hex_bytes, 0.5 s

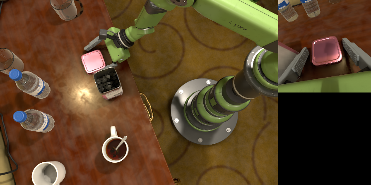R -174 913 309, -78 54 -31, -37 0 93, 96. Camera 935, -1 98 21, 100 1 0

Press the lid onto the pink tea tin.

7EA7FE83780080080013B
